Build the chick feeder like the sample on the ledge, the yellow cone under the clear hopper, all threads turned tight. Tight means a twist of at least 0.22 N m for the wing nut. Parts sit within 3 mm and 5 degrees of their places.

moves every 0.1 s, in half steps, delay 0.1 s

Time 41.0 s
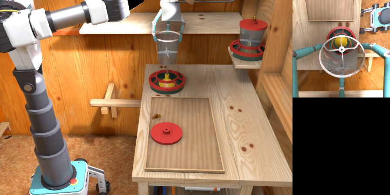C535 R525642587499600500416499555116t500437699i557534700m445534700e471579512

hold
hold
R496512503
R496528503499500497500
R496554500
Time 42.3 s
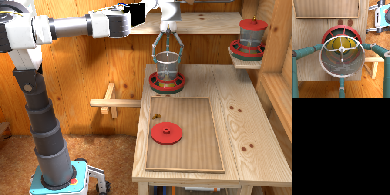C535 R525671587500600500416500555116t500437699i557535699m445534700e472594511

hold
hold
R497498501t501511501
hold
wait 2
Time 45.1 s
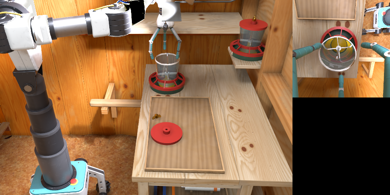C535 R516662583500600500415500553114t500437700i556532700m444532700e475589499

R408520426t500512500i490494500m510494500e512514394
R425536414t500512500i490494500m510494500e506522395
R443548406499498502500t500512500i490494500m510494500
R463556400499496502500t500510500i490494500m510494500
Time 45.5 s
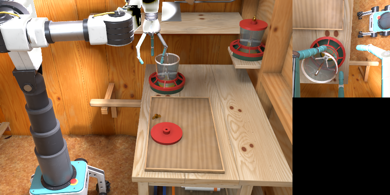C535 R502668568501600501415500552083t500454700i543524700m458524700e476592479

R481558396499492502500t500505500i496498500m504498500
R499552392499488502500t500502500i496498500m504498500
R512546389499486502500t500508499i491495499m509495499
R524536387499484502500t500501500i498499500m502499500e476512407
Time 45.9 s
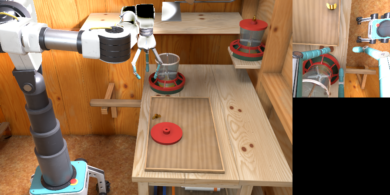C535 R500677551500600501412500548071t500459700i537521700m463521700e473598460

R530532388499484502500e473506412
R537526389498484499500i503502500m497502500e469504415
R539524388498484499500e467508420
R541522389498484499500e465506424
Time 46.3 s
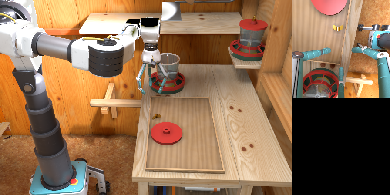C535 R506684530500600500408500539068t500460700i535520699m465520700e468599445

R542522387500484500500e466504431
R539524388500484500500e464506434
R535526388500484500500e464506439
R531528390498486499500e464504443
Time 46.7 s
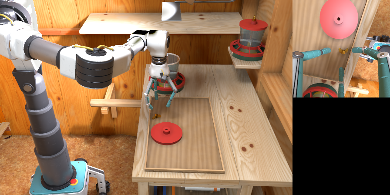C535 R513688509499600501404499529068t500460700i535520699m465520699e461600432

R524528396498490499500
R519522418
R510516440
R505508469498498499500
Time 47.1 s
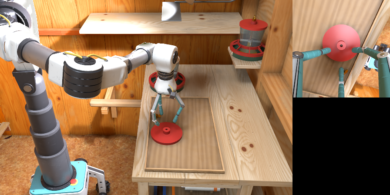C535 R518694489499600500403499523068t500460700i535520699m465520699e456601425

hold
hold
R498496504
hold
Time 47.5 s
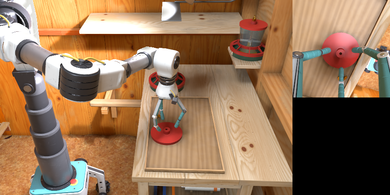C535 R519694488500600500403500523068t500460700i535520699m465520699e456601424

hold
hold
R498496504
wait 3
R500516500t500506500i495497500m505497500
R502534501t500511500i491495500m510494500
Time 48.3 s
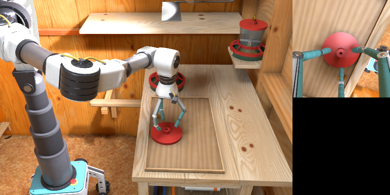C535 R519694488500600500403500523067t500460700i535520699m465520699e456601425

R500544500t500512500i490494500m510494500
R499536502t500512500i490494500m510494500
R497520501t500511500i490494500m510494500
R497508501t500505500i496498500m504498500
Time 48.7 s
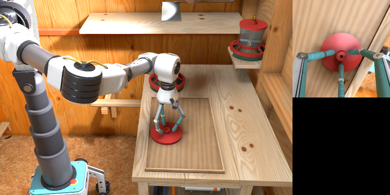C535 R519702488500600500403500523034t500478700i521512699m479512699e456604426

Rt500503500i496498500m504498500
Rt500504499i497498499m503498499
Rt500511497i488493496m512493496
Rt500517494i480488492m520488492
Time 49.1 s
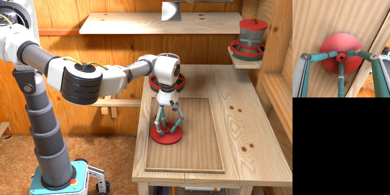C535 R519702488500600500403500523027t500481699i518510699m483510699e456605426

Rt500518493i478487491m522487491
R496494503t500515495i480489493m520488493
R495480506
R490464515t500515495i479487492m521487492
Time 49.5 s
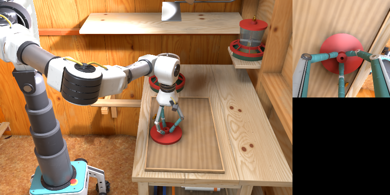C535 R519702488500600500403500523023t500484698i517510699m484510699e456604425

R479442536
R466430557500502500500t500514496i481488493m519488492e508472506
R457426579500504500500e513468514
R450430589500506500500t500513496i482489493m518489493e519472523
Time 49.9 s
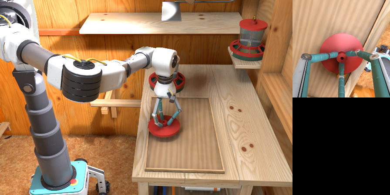C535 R515692495500600500403500523023t500484698i517510699m484510699e457600427

R446438598500508500500t500512496i482490494m517489493e524480532
R444444601499510502500i483491494e528482541
R445450604499512502500m516490494e530484547
R447454608500512500500e533482555
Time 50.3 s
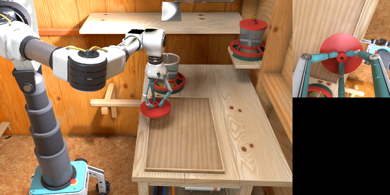C535 R505680514500600500404500529024t500483698i517510699m484510699e463596434

R451454610500512500500
R453452609502512501500
R461446608502512501500
R469438605502512501500
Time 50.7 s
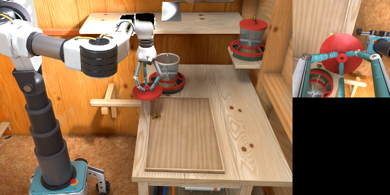C535 R497672534500600500407500537024t500483698i517510699m484510699e469593447

R481428603500512500500
R493426602499514502500
R511426602500514500500e521458596
R526434603500512500500e515460598
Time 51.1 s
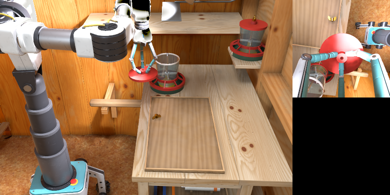C535 R496659553500600500410500545024t500483698i517510699m484510699e474586464

R545448601501512498500
R557464599500512500500
R573480595501512498500
R579492592501510498500
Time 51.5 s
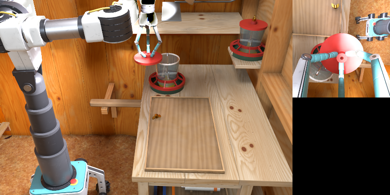C535 R504652569499600500414500550024t500483698i517510699m484510699e476582484

R582504587501508498500
R579510578501506498500
R566512560501504498500t500511497m517490493
R546510542
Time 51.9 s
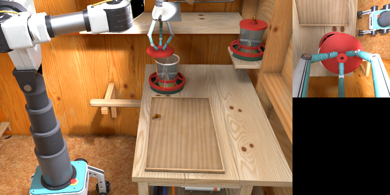C535 R519653584499600500416499555024t500483698i517510699m484510699e473584506

R523504521
R508500506
Rm516491494
hold
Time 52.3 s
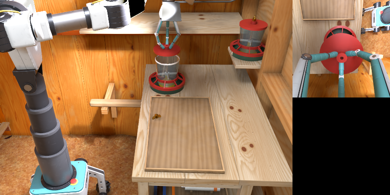C535 R524654588499600500417499555024t500483699i517510699m484510699e472585511

R497498501t500510497i484492494
R497500501i484492495m515492494
R500510500
R503520499
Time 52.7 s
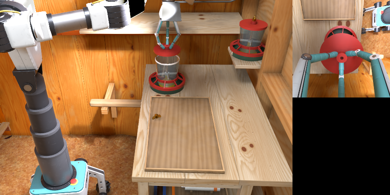C535 R524654588500600500416500555024t500483699i517510699m484510699e472585511

R503522499
R499518502e499506506
R496512503
R495510502
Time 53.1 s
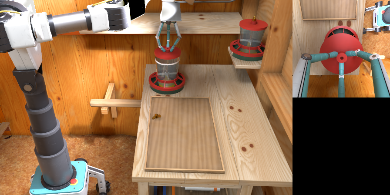C535 R525659587500600500417500555024t500483699i517510699m484510699e472587511

hold
R497504501
hold
hold
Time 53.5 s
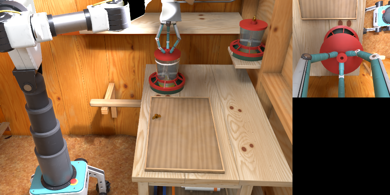C535 R525660587500600500417500555024t500483699i517510699m484510699e472587511

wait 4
R496498500
hold
hold
hold
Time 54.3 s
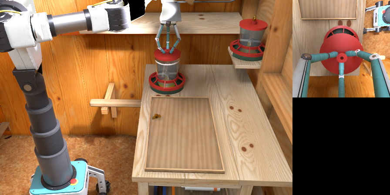C535 R525660587500600500416500555024t500483699i517510699m484510699e472588511

R498514504499500502500
R498528504498500504500
R498534504
R497528501
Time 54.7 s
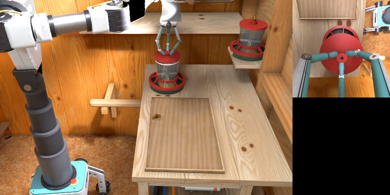C535 R525664587498600500416499555024t500483699i517510699m485510698e472590513

R497518501i482492494m515491494
hold
hold
hold
